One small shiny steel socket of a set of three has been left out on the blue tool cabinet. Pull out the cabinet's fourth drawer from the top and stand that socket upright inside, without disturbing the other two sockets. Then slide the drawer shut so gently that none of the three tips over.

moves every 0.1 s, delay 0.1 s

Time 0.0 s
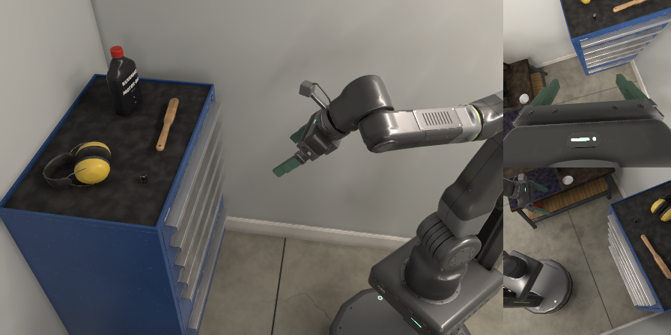C544 R514675439439577520536504593110e639640442

hold
R500502501499501500500
R499505502497502499500
R498510505494504497500
R497517508491507496500
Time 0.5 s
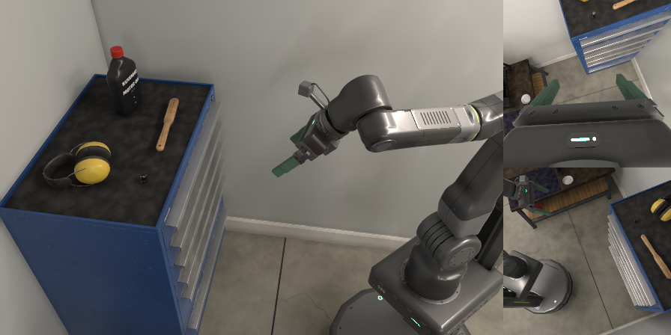C544 R513677439441578519538507592110e639640442

R496521510489510495500
R496523511488511494494
R496524511487511494500
R496524511486511494496
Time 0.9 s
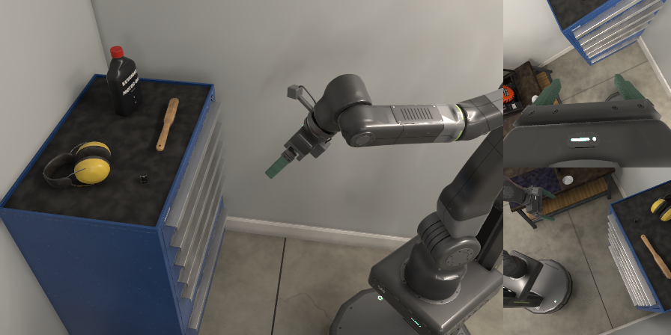C544 R512686444450585513552518584104e634640439

R496524511486512494500
R496524511487512494495
R496523511487512495500
R496522511487512495496
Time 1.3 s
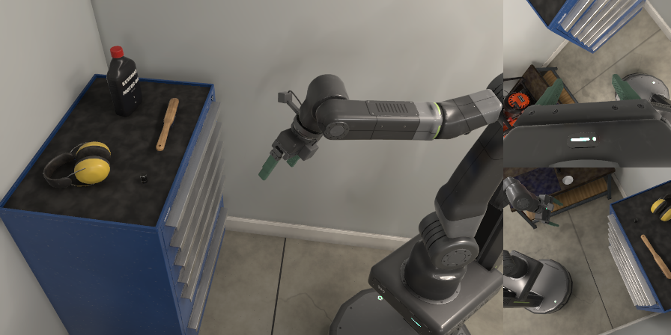C544 R510697449459591502567529568095e627639437

R496522510487512495500
R496522510487512495496
R496522510486512495500
R495521510486511495495
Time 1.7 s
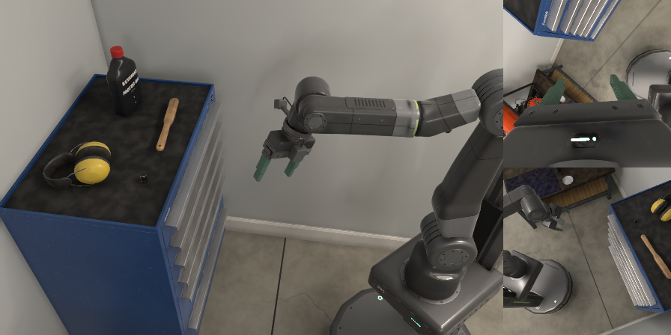C544 R508707454465593490581535547087e618639437

R495521510487512496500
R496521510487512496496
R496521509487512495500
R495520509486512495495
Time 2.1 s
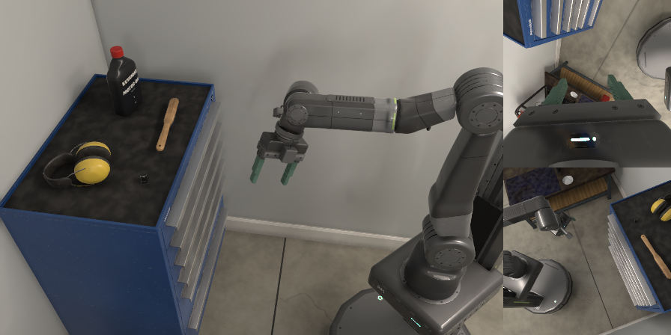C544 R505716458468592477590537524078e609639439

R495520509486512496500
R496520510487512496496
R495520509487512496500
R495519509486511496496
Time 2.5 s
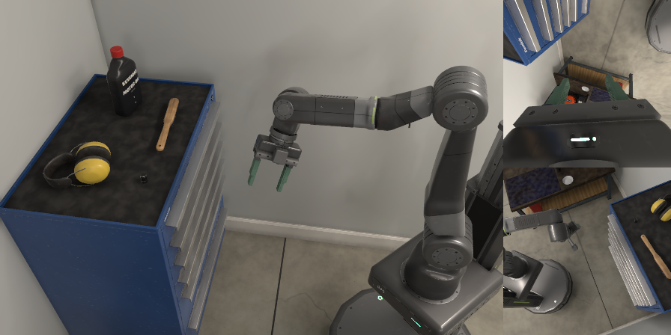C544 R503726463469588464594533500069e600641443

R495519509486511496500
R495519510486512497495
R495518509486512497500
R495518509486512496496
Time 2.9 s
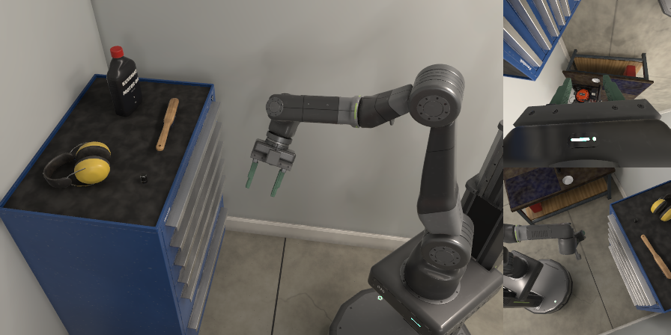C544 R500734467466580451594525477060e591644449

R494518509486512496500
R494518510486511497496
R495518510486511497500
R495518510486512497495
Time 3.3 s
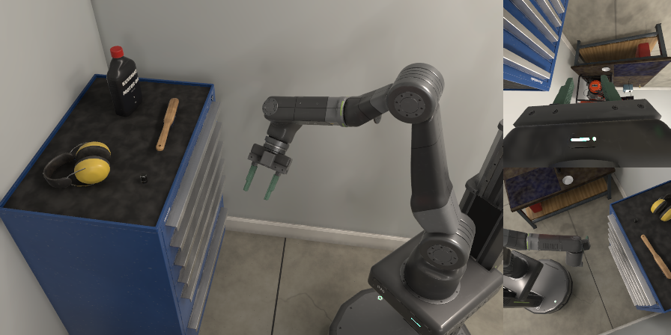C544 R497742471461571441589513456052e583648457

R494518509486512497500
R494518510486511497500
R494518510486511497500
R494518510486512497500
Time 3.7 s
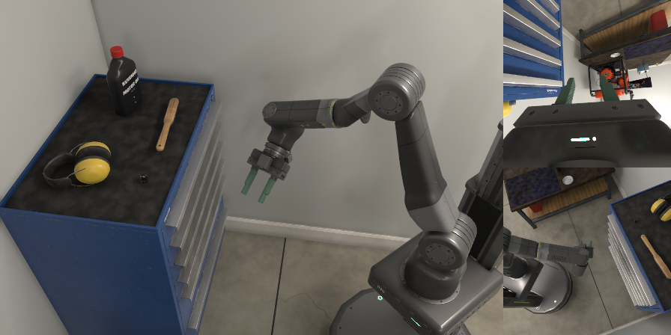C544 R494751476453559434580497440047e576653466

R494518510486512497500
R494518511485511497497
R494518511485511498497
R493518512486511498497
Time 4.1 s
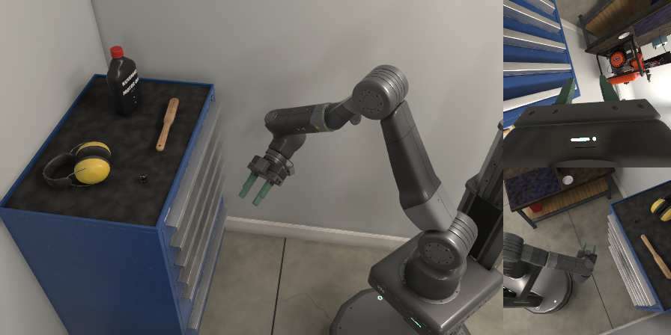C544 R491759481444546431568479430047e570660476

R493518511486511498500
R494518512485512498500
R494518512485512498500
R493518513486511498500
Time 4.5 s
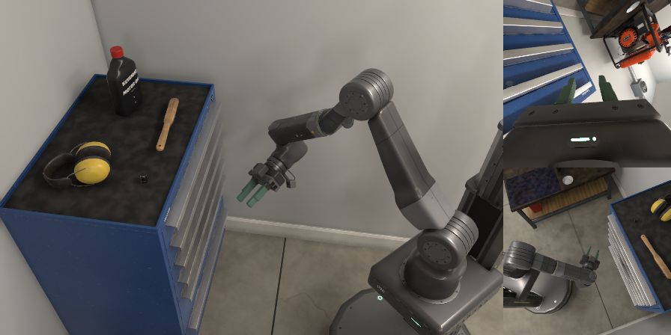C544 R488767486433533433554460426044e566668485

R493519512486511498500
R493519513485512498500
R493519513485512499500
R493520514486511499500
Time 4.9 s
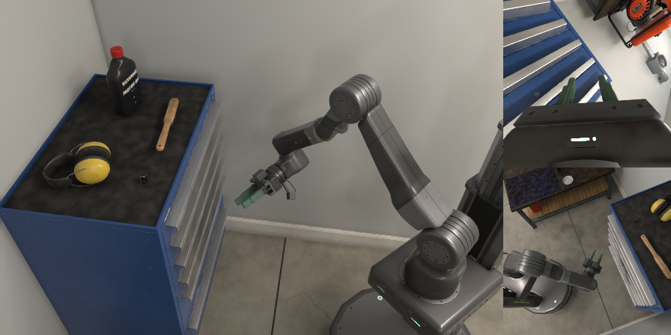C544 R485776492423521440540442429044e562678494

R494520514486511499500
R493520514485512499500
R493521515485512499500
R493522516485512500500
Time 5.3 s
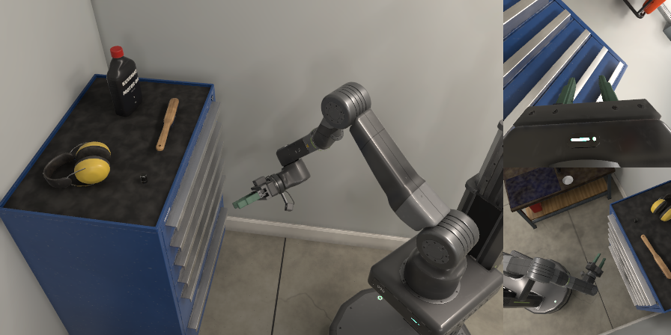C544 R482785499414510450527427438044e558689502

R493522516486512500500
R493523516486512500500
R493523516486512501500
R493524517486512501500
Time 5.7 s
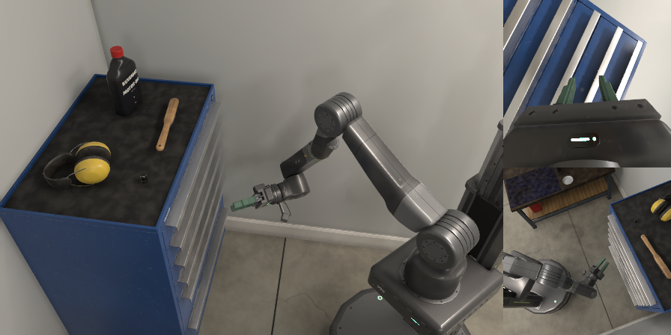C544 R478795506406501465517414451044e555702509

R492525517486512501500
R492526517486512501500
R491527517486512502500
R489527517486512503500
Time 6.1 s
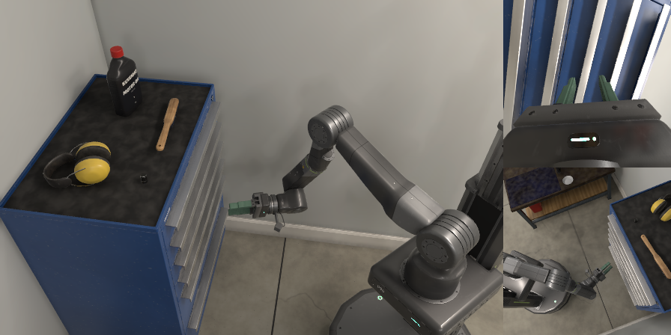C544 R474806514402494483512406468044e552716513

R486529515486512504500
R484530513486513505500
R482530511487512506500
R482529509489510506500
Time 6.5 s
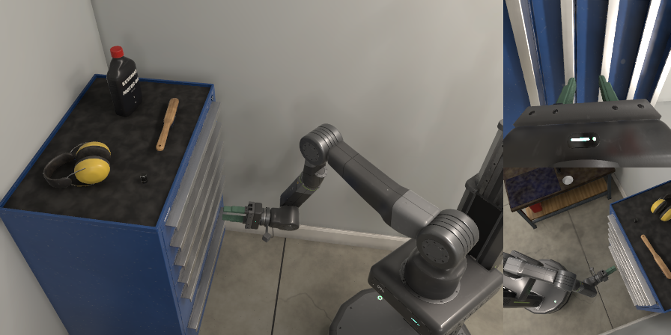C544 R468819520401486504514402487044e547734514

R485523506492508505500
R489515504495505504500
R494507501497503503500
hold
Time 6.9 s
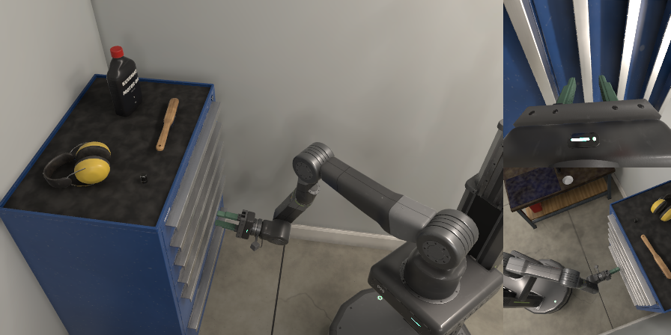C544 R462828523403479515520402496044e543749510

hold
R501499500
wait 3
R500499499
hold
hold
R500498500
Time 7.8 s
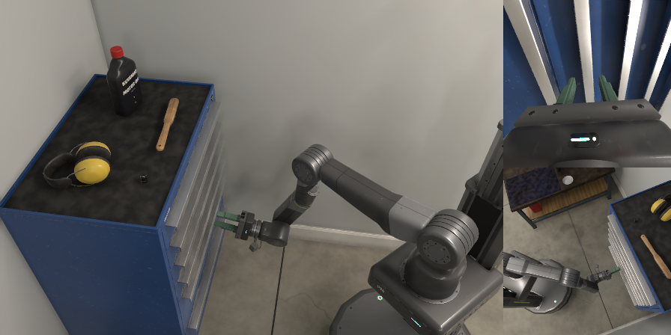C544 R462829523404479516521402497044e542750510

R495497501
R489496502
R480494503
R474492504
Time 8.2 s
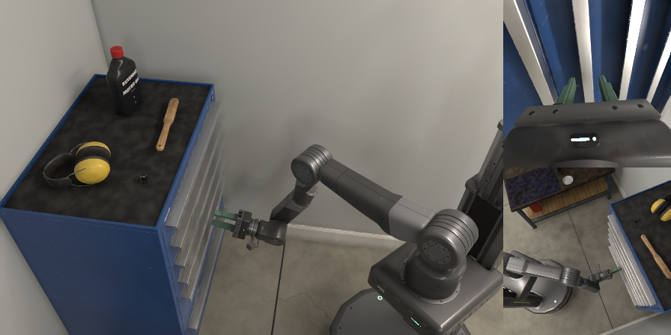C544 R458828524404479516521402497044e541750509

R477493503
R485495503
R493497501
hold
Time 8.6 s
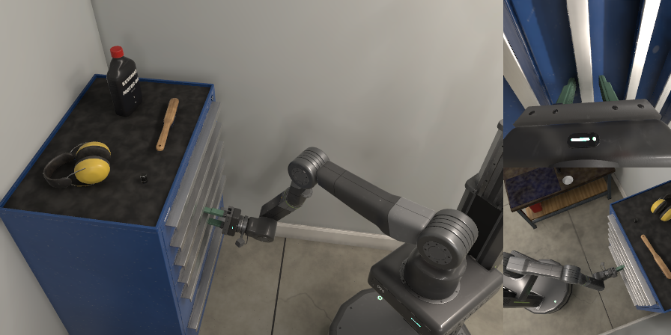C544 R449825526404479516521402497044e539750506

hold
R501499500500499500460
R501499500500499500460
R501500500500500500460
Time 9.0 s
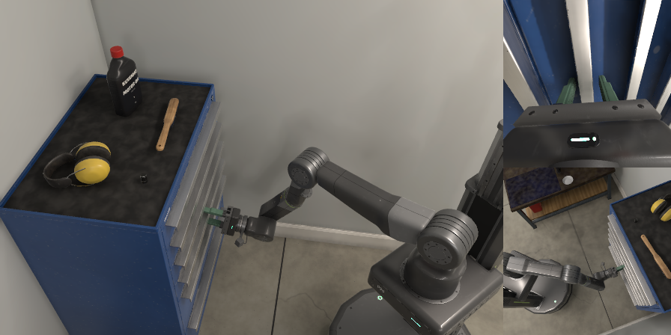C544 R449825526403479515521402497044e539750506

hold
R500499499500500500462
hold
R501498499
R504498498
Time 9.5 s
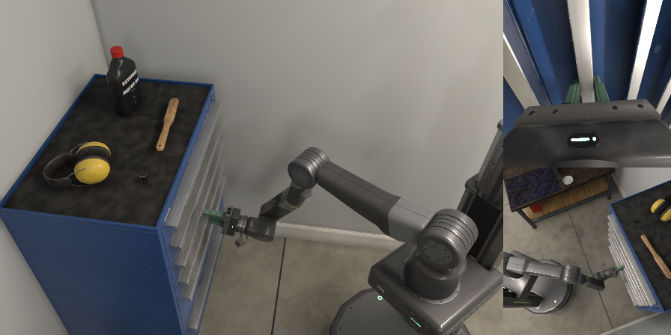C544 R449826526403479516520402497024e539750506

R509498498
R515498497
R521498496
R528498494500500499500
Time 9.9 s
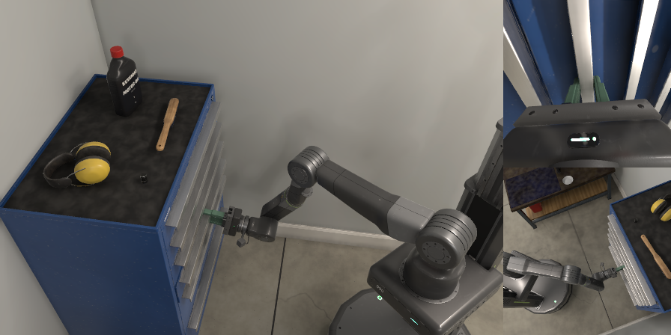C544 R451826525403479516520402497024e539749507

R533499494500500498500
R538499493500500497500
R544499492500500496500
R549499491500500495500
